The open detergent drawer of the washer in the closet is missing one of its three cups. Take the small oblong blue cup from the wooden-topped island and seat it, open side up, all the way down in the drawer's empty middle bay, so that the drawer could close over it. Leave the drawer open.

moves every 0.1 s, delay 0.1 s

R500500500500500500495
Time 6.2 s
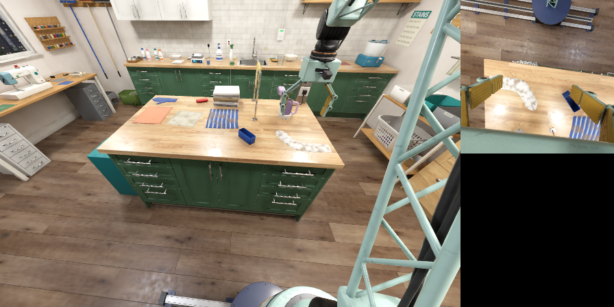C543 R590594420500600500400500510176e570459315

R495500504500498500500
R487500510500496500481
R478500517500493500500
R471500523500488500473
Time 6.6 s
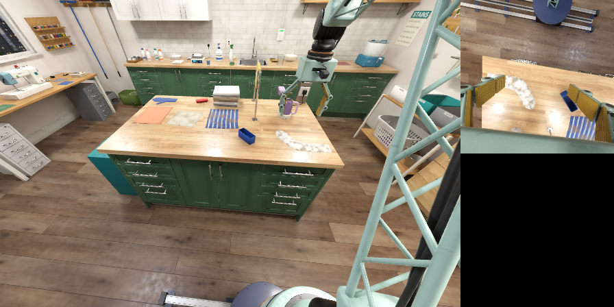C543 R587594423500600500400500506159e569460316

R466501526500484500500
R465501527500482500474
R466502527501481500500
R467505526501481501475
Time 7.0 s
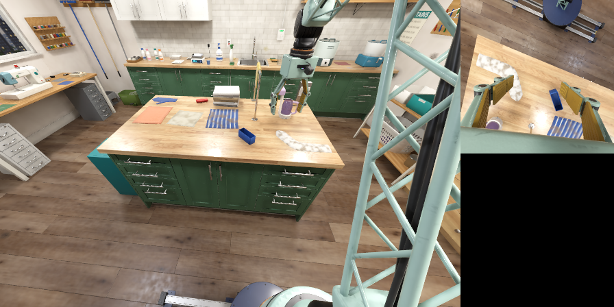C543 R573594434501600499402501482123e563464324

R468514526501481501500
R468525526501482501481
R468535525501484501500
R470542523501486501492
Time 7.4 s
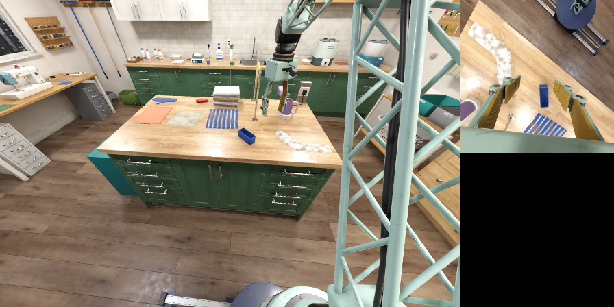C543 R557603446501600499412500453094e555474338

R474546520502489501500
R477550518502492501500
R479550516502495501500
R481551516
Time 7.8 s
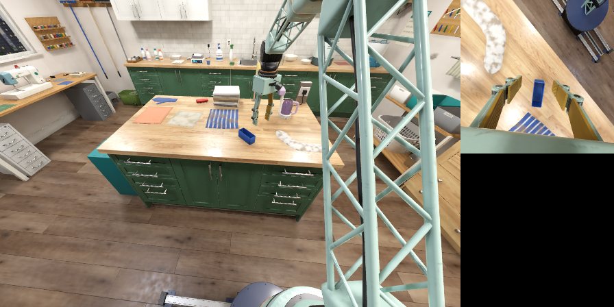C543 R547621453501600498419500442088e551482348

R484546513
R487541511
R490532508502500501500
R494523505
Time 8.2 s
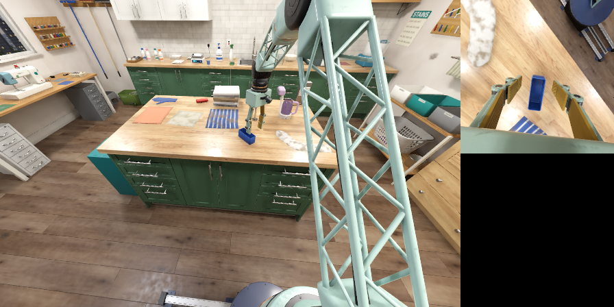C543 R541640459501600498419500441088e547493358

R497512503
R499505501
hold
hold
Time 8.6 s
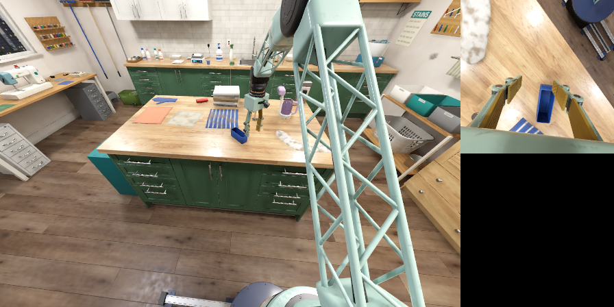C543 R539645460500600500419500441088e546496361

R499499500
R494500501
R487500501
R480500502500499500500
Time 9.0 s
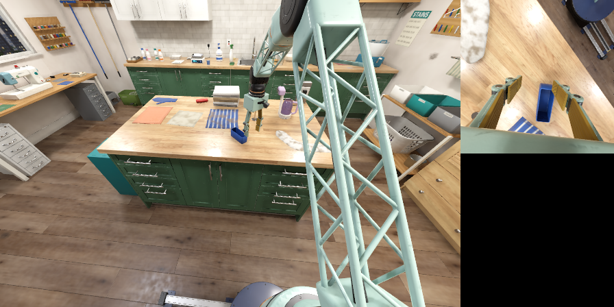C543 R538644460500600500419500441088e545496361

R477499502
R478500503
R482500502
R487500502
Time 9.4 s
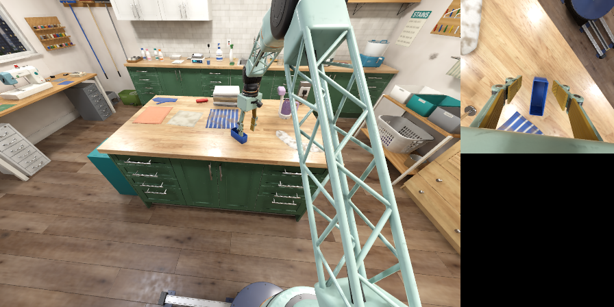C543 R529644461500600500420500441088e541497361

R490499501501499500500
hold
hold
hold
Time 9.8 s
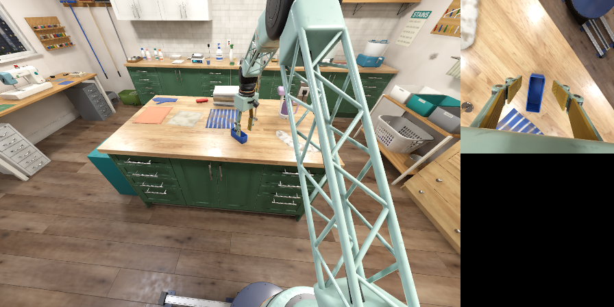C543 R525644461501600501420501440088e538498361

hold
R500505500500500501494
R500511500499500501488
R500515501
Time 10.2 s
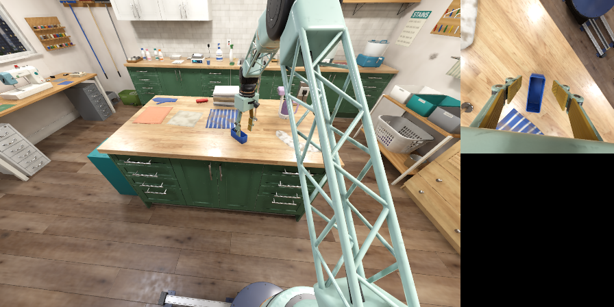C543 R525645462500600501420500440085e538498362

R499514501500500500495
R500510500500500500500
R500508500
R500504500
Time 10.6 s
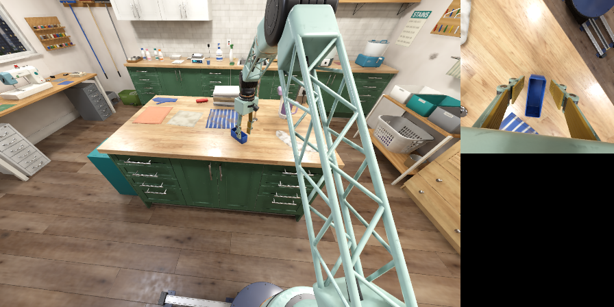C543 R525651462500600499420499440074e538502364

hold
hold
R500500500500500500462
hold
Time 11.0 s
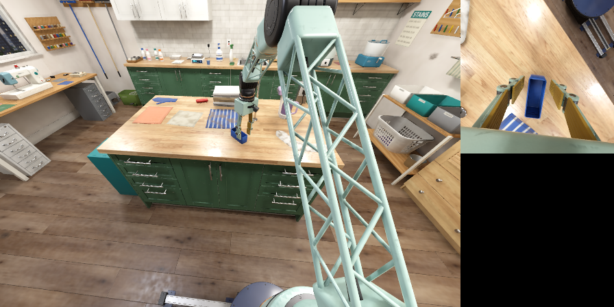C543 R525651462500600500420499440074e538502364

hold
hold
hold
hold
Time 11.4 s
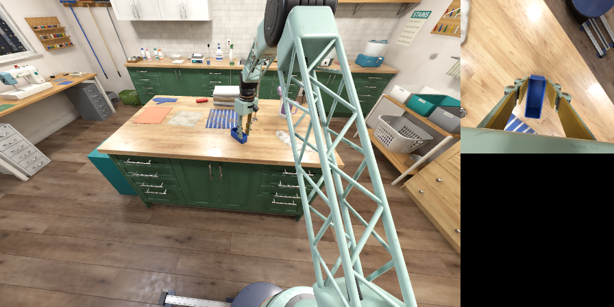C543 R525651462500600499420499440050e538502364

hold
hold
R500492500
R500484500501500500500
R500474498
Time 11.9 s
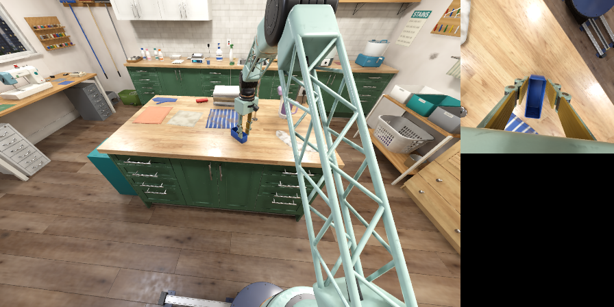C543 R525649462500600500420499440050e538501364

R500468496
R498461488
R497459478499501500500
R495466466499502500500
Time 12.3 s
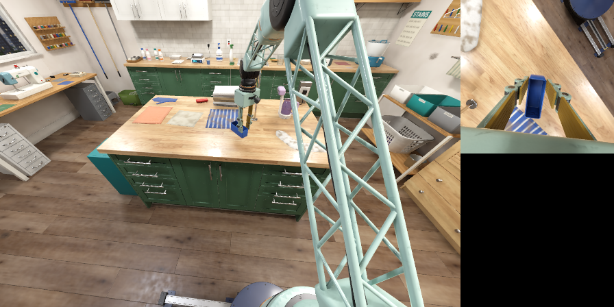C543 R525635458499600501420500440050e539493357

R494474457499502500500
R493483451
R492488449498502500500
R492491448497502500500
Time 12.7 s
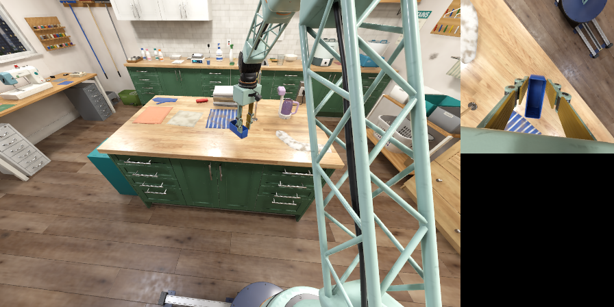C543 R522625440499600503419501442050e538478342

R492491449497502500500
R493490448497502500500
R492490448497502500500
R492491448497502500500
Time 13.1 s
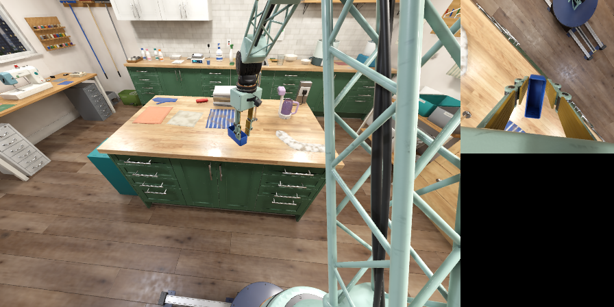C543 R518621415500600503416501445050e537463321

R493491448497502500500
R493492450498502500500
R493492452498502500500
R493493458
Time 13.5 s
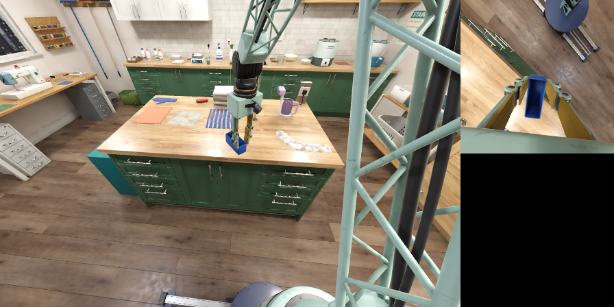C543 R515617396500600503415501447050e537457309

R494494466497501500500
R496496475
R498497483
R499499491
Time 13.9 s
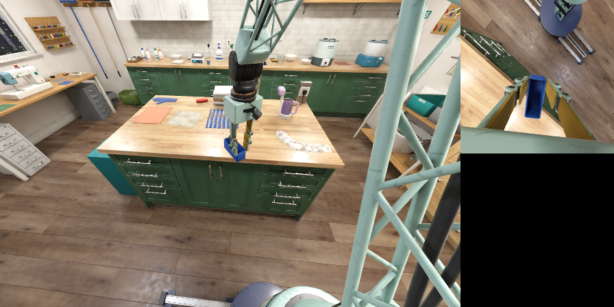C543 R513615382500600502414501449050e537451298

hold
R500500500
hold
hold
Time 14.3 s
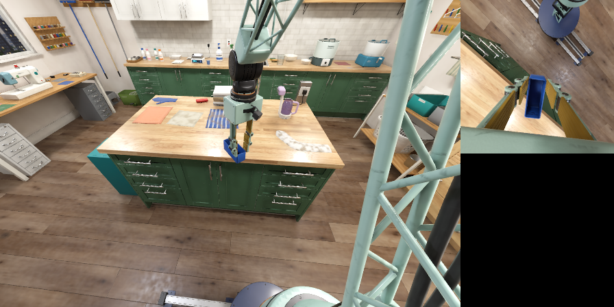C543 R513615381500600500414500448050e537451297

B500499502
B500498506
B500497511
B500496515
B500495520
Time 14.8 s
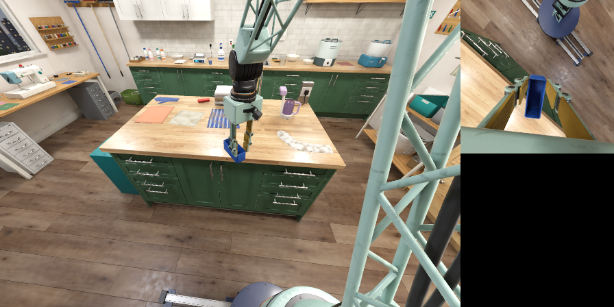C543 R513615381500600500414500448050e537451296

B500493524
R500500500500501501500 B500491528
B499490532
R500500500500500501500 B499488537
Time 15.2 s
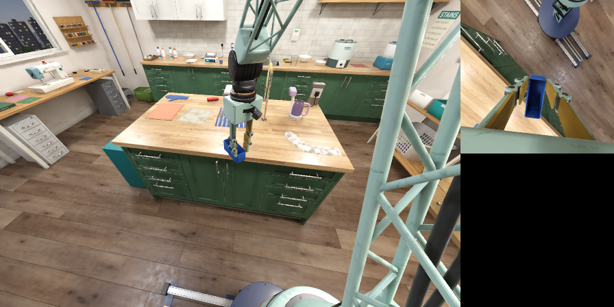C543 R513615381500600500414500449050e537451296

B499485541
B497482545
B496480548
B496477552
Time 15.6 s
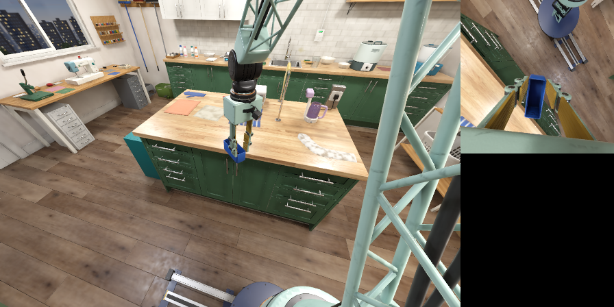C543 R513615381500600500414500449050e537451296

B494474556
B491471559
B489468563
B487465566
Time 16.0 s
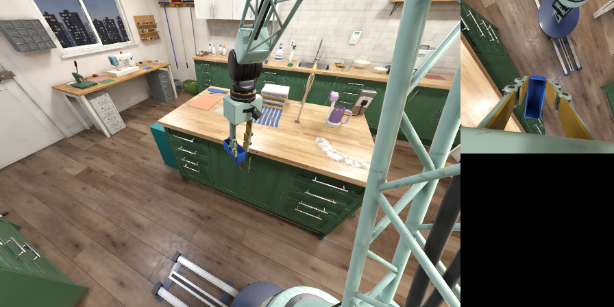C543 R513615381501600500414501449050e537451297

B483462569
B479459571
B476457574
B471455576
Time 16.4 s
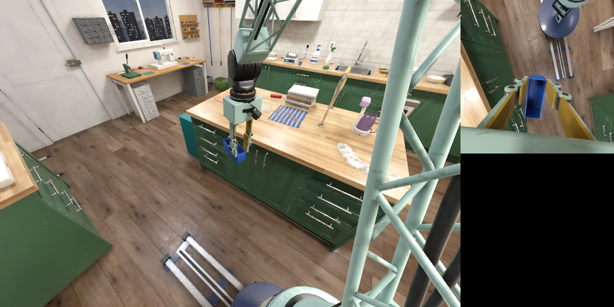C543 R513615381501600500414501449050e537451297

B466454578
B462453580
B457453582
B452454584
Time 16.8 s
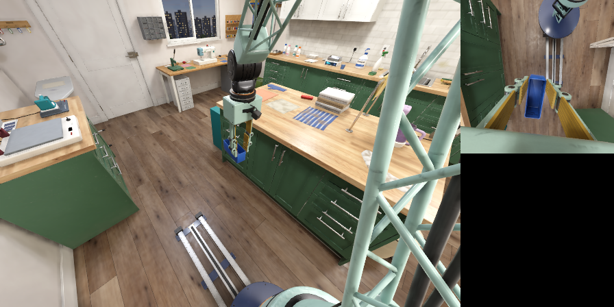C543 R513615381501600500414501449050e537451297

B447454585
B442456587
B438460587
B434463587
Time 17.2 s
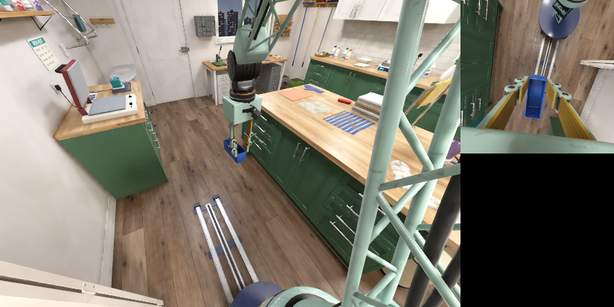C543 R513615381501600500414501449050e536451297

B431467587
B429471588
B428476589
B426481588
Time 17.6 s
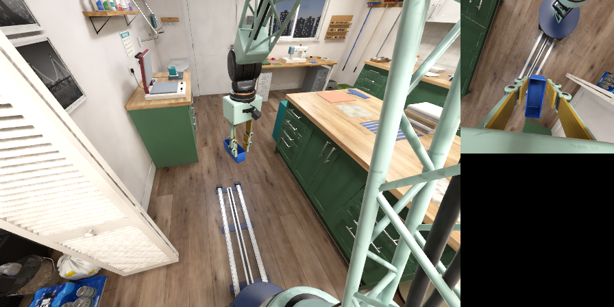C543 R513615381501600500414501449050e535451292

B426486588
B427491587
B429496586
B431500585
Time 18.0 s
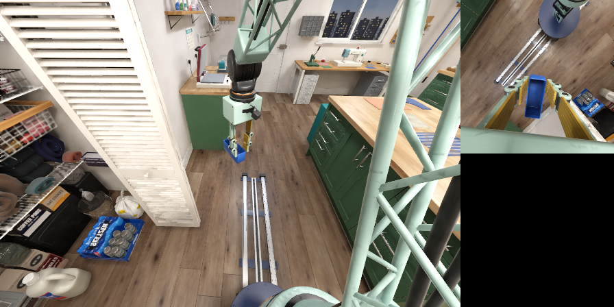C543 R513615381501600500414501449050e534451292

B434505583
B438509581
B442511579
B447514578
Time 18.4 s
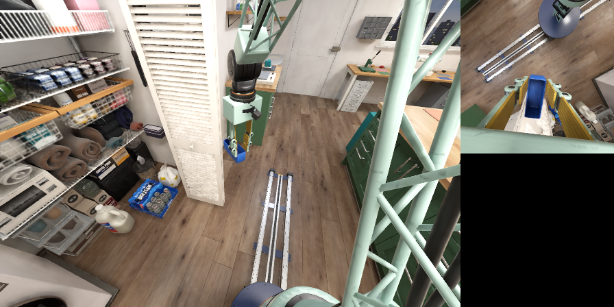C543 R513615381501600500414501449050e537451297

B452516576
R500500501500500501500 B456517573
B460518570
B465518567
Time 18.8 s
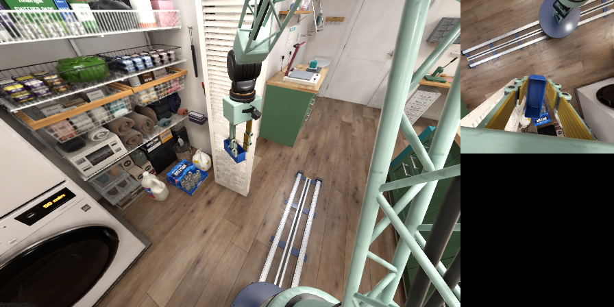C543 R513615381501600501414501449050e534451294

B469518565
B473518562
B477517559
B481516554
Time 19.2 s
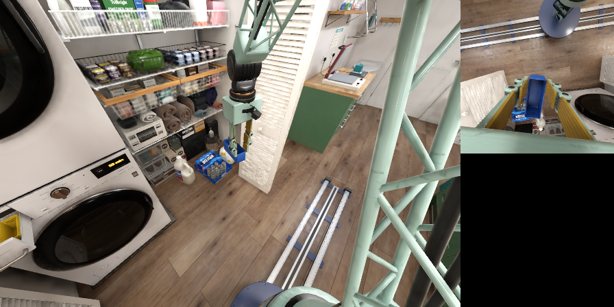C543 R513615381501600501414501449050e537451297

B484514550
B486513547
B488512544
B490511540
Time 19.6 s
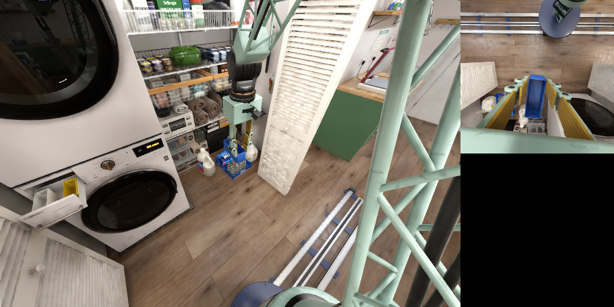C543 R513615381501600501414501449050e537451297

B492509535
B494507531
B496506527
B497505522
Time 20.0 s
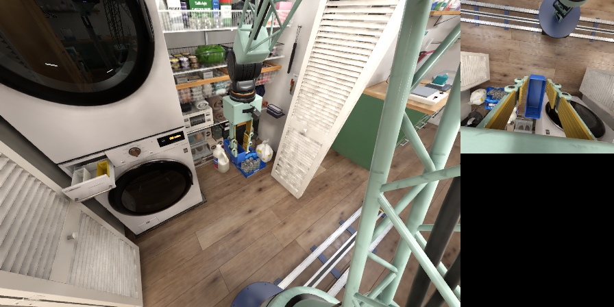C543 R513615381501600501414501449050e537451297

B497504518
B498503514
B499502509
B499501504
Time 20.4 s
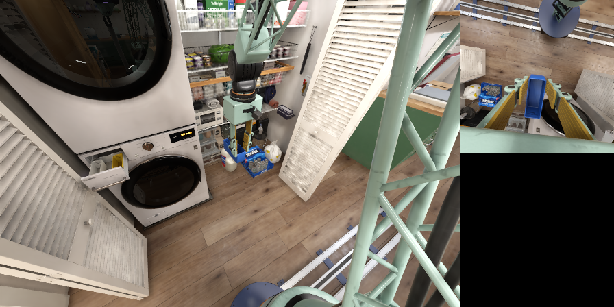C543 R513615381501600501414501449050e537451297

hold
hold
R498500500
R490500498
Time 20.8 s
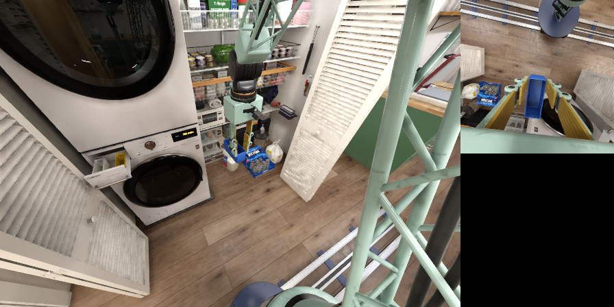C543 R513615381500600500414500449050e537451296

R480500497
R469500495
R460500494
R452500493
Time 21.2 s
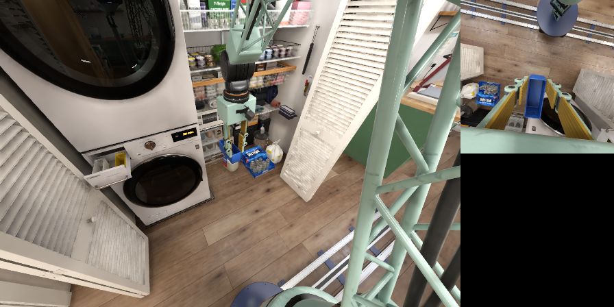C543 R505615380501600500414501449050e533451296

R447500492500501501500
R445500491
R445500491
R445500491499501503500
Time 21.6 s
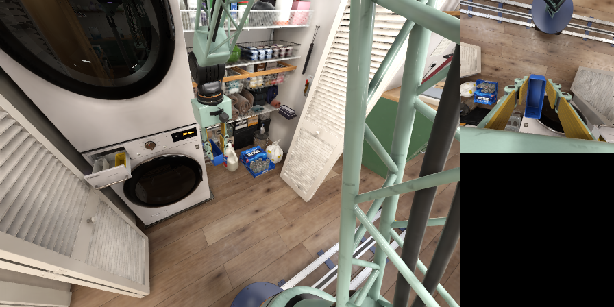C543 R481615376503600501413503450050e520454297

R445500491
R445500492
R444500492500501503500
R445500492
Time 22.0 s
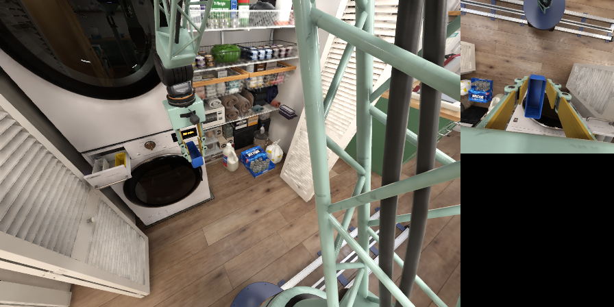C543 R460615373502600501413502451050e511456297

R445499491500501502500
R445500492499501502500
R445501493499501502500
R444501494
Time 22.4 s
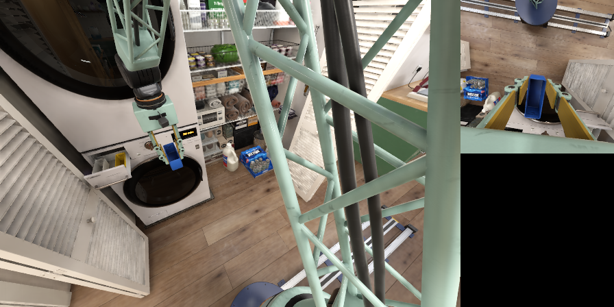C543 R437614369502600500412502452050e499461298

R444500495500501503500
R444500496
R445500497
R444501499500501502500
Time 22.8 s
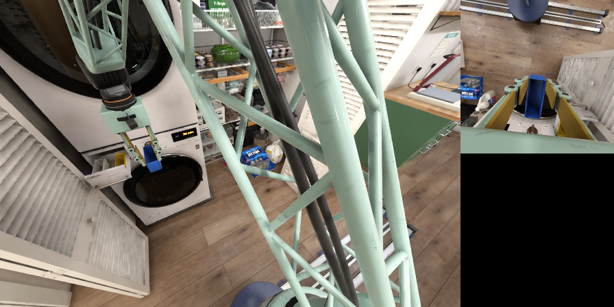C543 R413614367502600500411501453050e485468300

R444501501
R444502503
R444503505
R444505507
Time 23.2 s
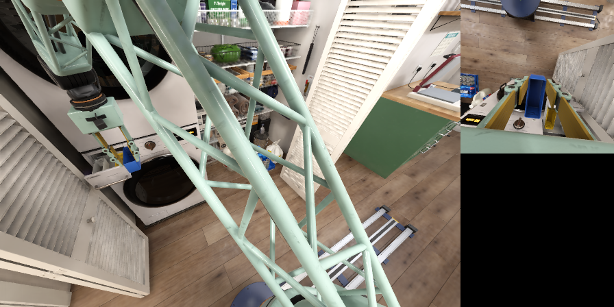C543 R389615367502600499411502454050e471478302

R445507509
R446508512
R447510516
R449511520
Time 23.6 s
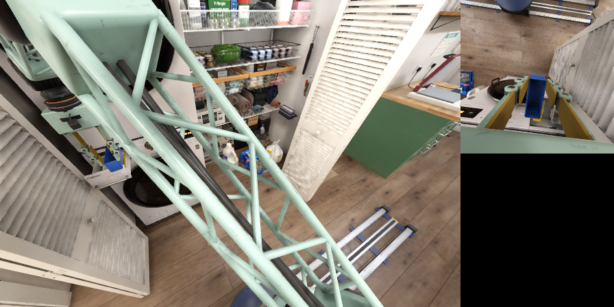C543 R366617370502600499411502454050e455493307

R452513521
R459512521
R467511520
R477508517
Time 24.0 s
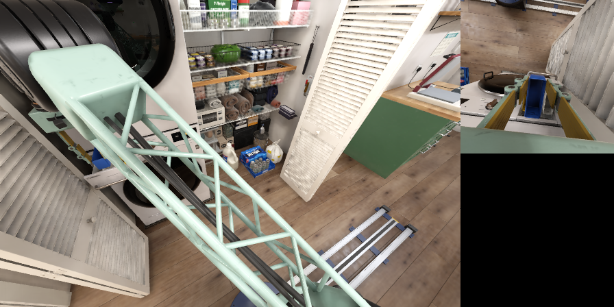C543 R346621378502600499411501454050e440515314

R484506513
R492503508
R498501504
hold
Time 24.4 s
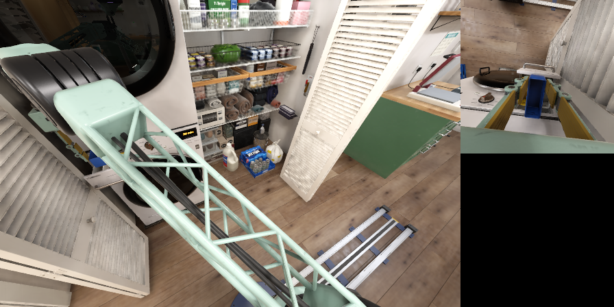C543 R339624384501600499411500454050e435526318

hold
R497503503
R494507506
R492511508500501500500
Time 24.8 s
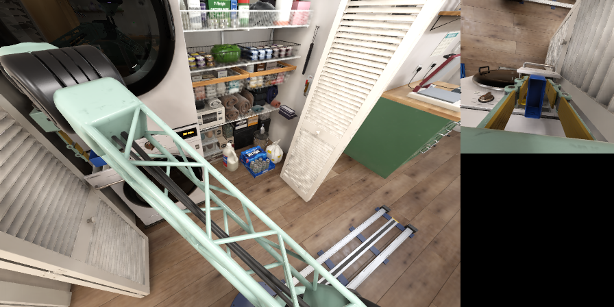C543 R338624384500600500411500454050e435526318

R492513508
R494516506
R495521504500500500500
R498522502
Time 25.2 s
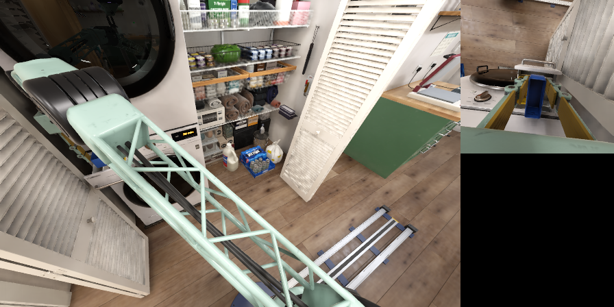C543 R335630387500600499411500455050e432535321

R499523501499500500500
R500522500499500500500
R500522500498500499500
R501523500
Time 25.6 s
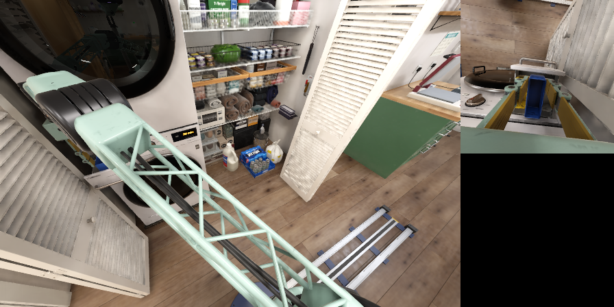C543 R335639388501600498411500455050e430540323

R500522501499500499500
R500520500499500500500
R500519500499500500500
R500514500499500500500
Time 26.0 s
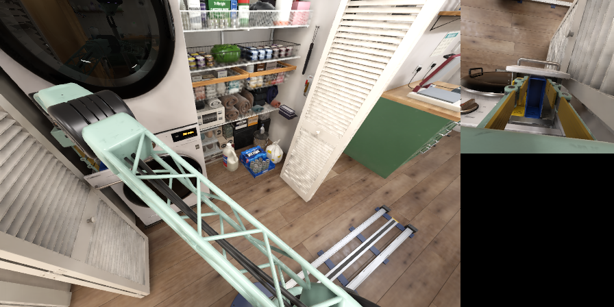C543 R335649388503600496411500455050e429547324

R500511500
R500509500499500500500
R500507500
R500504500
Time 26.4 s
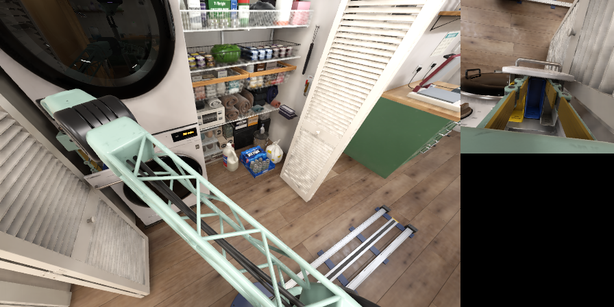C543 R335654388503600494411500455050e428550326

hold
hold
R500500500500500499514
hold
